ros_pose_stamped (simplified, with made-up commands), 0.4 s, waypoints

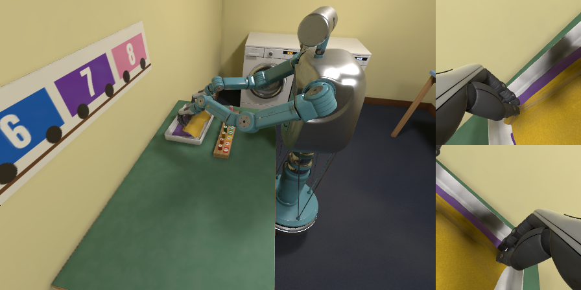R 693 -132 68, 17 0 -98, 98 -2 17, 0, tips 15 35 125, 21 49 125, 4 51 125. L 707 61 71, 17 0 -98, -98 2 -17, 0, tips 15 -39 125, 23 -50 126, 5 -49 126. Base. Camera 285 1032 818, 17 -73 -66, -97 -23 1
right_pose: {position: {x: 0.6929, y: -0.1320, z: 0.0676}, orientation: {x: 0.711, y: 0.697, z: 0.064, w: 0.060}}
right_gripper: {position: 0.0000}
right_thumb: {thumb_x: 0.0149, thumb_y: 0.0353, thumb_z: 0.1247}
right_index: {index_x: 0.0212, index_y: 0.0488, index_z: 0.1251}
right_middle: {middle_x: 0.0037, middle_y: 0.0506, middle_z: 0.1248}
left_pose: {position: {x: 0.7074, y: 0.0613, z: 0.0708}, orientation: {x: -0.698, y: 0.711, z: -0.063, w: 0.061}}
left_gripper: {position: 0.0000}
left_thumb: {thumb_x: 0.0149, thumb_y: -0.0392, thumb_z: 0.1253}
left_index: {index_x: 0.0231, index_y: -0.0499, index_z: 0.1256}
left_middle: {middle_x: 0.0048, middle_y: -0.0494, middle_z: 0.1257}
base: {forward: 0.0000, left: 0.0000, turn_left: 0.000}

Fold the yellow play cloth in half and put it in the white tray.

right_pose: {position: {x: 0.6977, y: -0.1325, z: 0.0559}, orientation: {x: 0.712, y: 0.697, z: 0.064, w: 0.060}}
right_thumb: {thumb_x: 0.0159, thumb_y: 0.0507, thumb_z: 0.1197}
right_index: {index_x: 0.0199, index_y: 0.0406, index_z: 0.1215}
right_middle: {middle_x: 0.0041, middle_y: 0.0466, middle_z: 0.1228}
left_pose: {position: {x: 0.7146, y: 0.0611, z: 0.0567}, orientation: {x: -0.698, y: 0.710, z: -0.063, w: 0.062}}
left_thumb: {thumb_x: 0.0167, thumb_y: -0.0569, thumb_z: 0.1189}
left_index: {index_x: 0.0202, index_y: -0.0387, index_z: 0.1204}
left_middle: {middle_x: 0.0049, middle_y: -0.0446, middle_z: 0.1234}
base: {forward: -0.0001, left: 0.0002, turn_left: 0.000}
